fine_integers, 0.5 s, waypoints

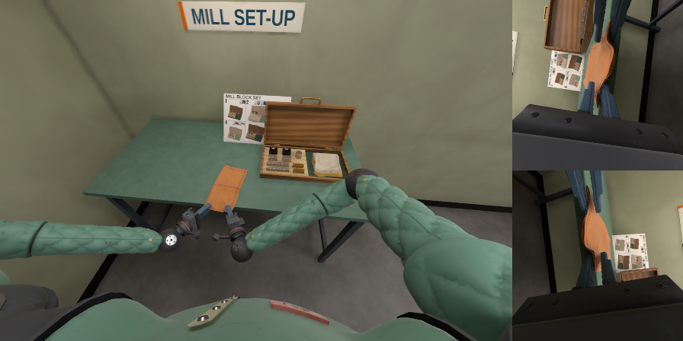R 541 158 871, 90 41 -17, 16 7 98, 13. L 547 255 871, 84 -51 -17, -15 9 -98, 13. Base. Head 3 47. Camera 141 10 1586, 68 3 -74, 5 -100 0
54103,15788,87062,10722,16719,14039,1316,54669,25548,87147,-9915,17575,-14742,1283,0,0,0,536,8211

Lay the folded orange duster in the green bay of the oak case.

54334,15691,86789,10664,16797,14080,716,54844,25559,86898,-9891,17629,-14661,983,3,0,0,566,8183
